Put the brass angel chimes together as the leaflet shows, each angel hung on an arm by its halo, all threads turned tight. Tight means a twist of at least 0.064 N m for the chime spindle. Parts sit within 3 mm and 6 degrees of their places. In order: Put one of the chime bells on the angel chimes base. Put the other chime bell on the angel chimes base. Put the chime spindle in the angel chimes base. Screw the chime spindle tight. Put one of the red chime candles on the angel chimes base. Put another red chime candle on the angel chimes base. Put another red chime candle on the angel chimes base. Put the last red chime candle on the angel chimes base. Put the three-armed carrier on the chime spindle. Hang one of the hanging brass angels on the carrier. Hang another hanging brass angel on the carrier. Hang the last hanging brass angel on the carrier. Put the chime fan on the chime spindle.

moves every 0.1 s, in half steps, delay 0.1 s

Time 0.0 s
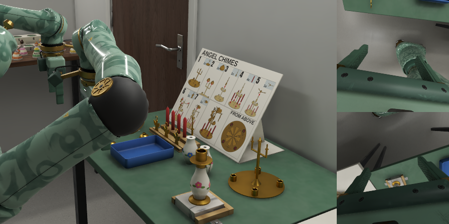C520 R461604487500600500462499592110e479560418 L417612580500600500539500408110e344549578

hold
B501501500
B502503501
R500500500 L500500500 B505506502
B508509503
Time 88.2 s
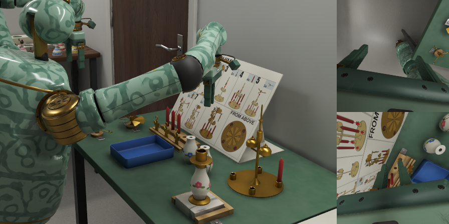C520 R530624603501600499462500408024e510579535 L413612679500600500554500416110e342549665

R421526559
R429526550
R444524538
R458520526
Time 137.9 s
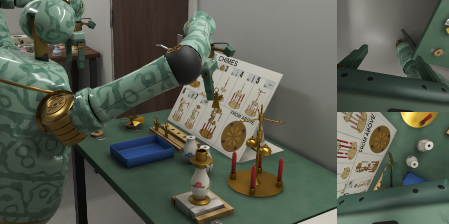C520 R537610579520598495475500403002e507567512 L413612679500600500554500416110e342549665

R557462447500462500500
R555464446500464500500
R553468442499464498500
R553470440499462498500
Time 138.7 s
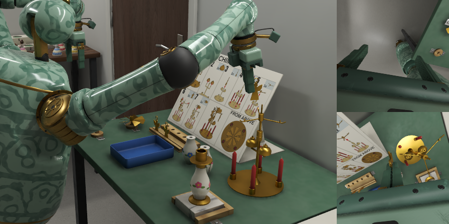C520 R561596553520598507531501405002e504566498 L413612679500600500554500416110e342549665

R545488430497462499500
R542492429499462498500
R541498425499462498500
R538506424499462498500
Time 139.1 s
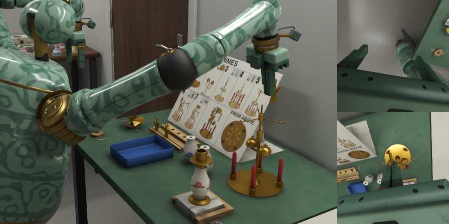C520 R571594538517598512556500417002e504567495 L413612679500600500554500416110e342549665

R533520426500464500500
R525534433500464500500
R516554451499468498500
R509564473499474498500
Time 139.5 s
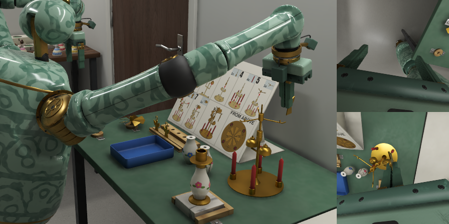C520 R577599524514598516574500433002e505570493 L413612679500600500554500416110e342549665

R503562490500484500500
R499554498
R497540499
R497522499
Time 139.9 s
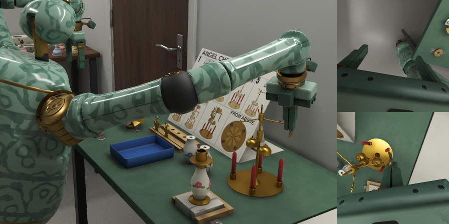C520 R578612520512598517582500443002e506577487 L413612679500600500554500416110e342549665

R498510501
hold
hold
hold
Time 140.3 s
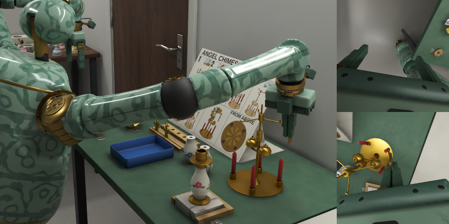C520 R578616520512598517582500443002e506578485 L413612679500600500554500416110e342549665

R492498503
R488500507
R486500507
R486502509
R486504509
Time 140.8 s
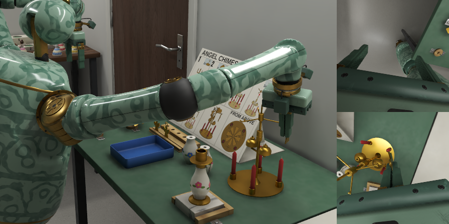C520 R576616522512598517582500443002e505579484 L413612679500600500554500416110e342549665

R486504507
R488504507
R489504506
R492506503
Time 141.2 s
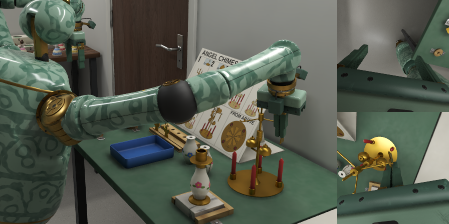C520 R573617524512598517582500443002e504580481 L413612679500600500554500416110e342549665

R496506501
R498506501
hold
hold
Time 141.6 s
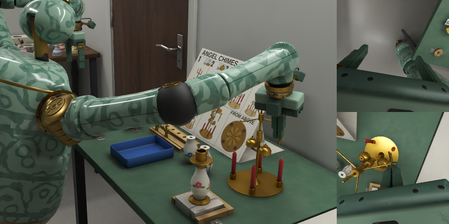C520 R572619524512598517582500443002e504580481 L413612679500600500554500416110e342549665

R499500498
hold
hold
R498498501500500500512
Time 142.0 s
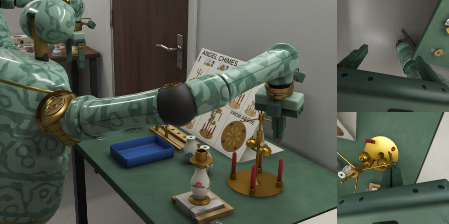C520 R572619524512598517582500443002e504580480 L413612679500600500554500416110e342549665

hold
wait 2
R500498500
R500486500
R499470498
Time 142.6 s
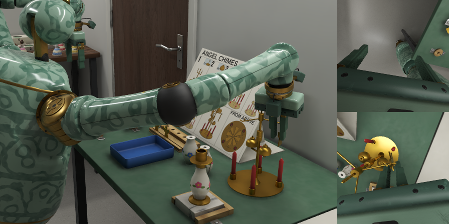C520 R572619524512598517582500443014e504580481 L413612679500600500554500416110e342549665

R497452499
R496438501500500500503
R490426512500496500500
R477420525500490500500
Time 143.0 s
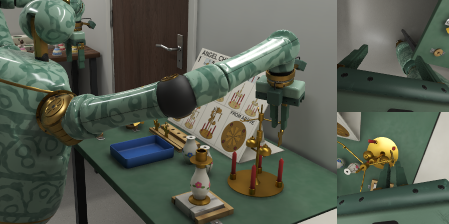C520 R572607524512598518583500444017e504574485 L413612679500600500554500416110e342549665

R456434548500488500500
R438456570498488501500
R430482581498486501500
R429502584500486500500
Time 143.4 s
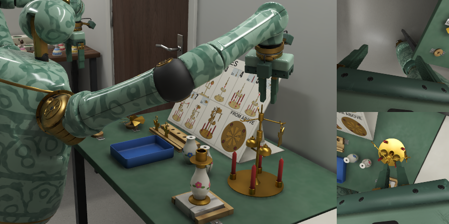C520 R562595537510598518587500451017e502568488 L413612679500600500554500416110e342549665

R428514582500488500500
R426522583501488502500
R426530583503486501500
R430534581503486501500
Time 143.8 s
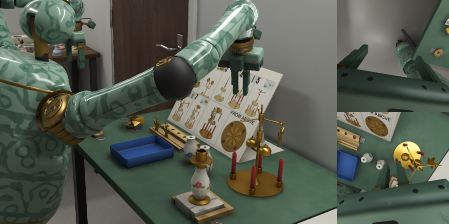C520 R546599555509598518592499460017e503569489 L413612679500600500554500416110e342549665

R432536581501488502500
R430540581501488502500
R431544579503486501500
R432548576503486501500
